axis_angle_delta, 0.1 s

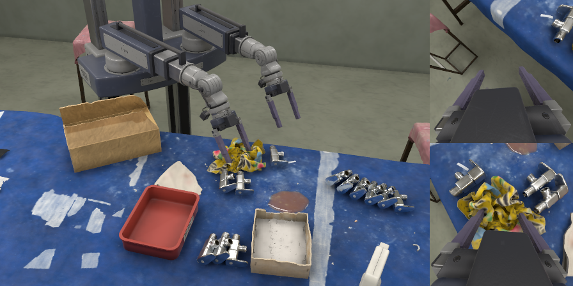R 667 -52 21, 54 10 -84, 19 -98 0, 80. L 605 209 25, 57 4 -82, 7 -100 0, 80. Camera 1550 -708 885, -68 43 -60, 54 84 -1

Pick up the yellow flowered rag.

right position: 0.0 0.0 -0.1; gripper: 7.0
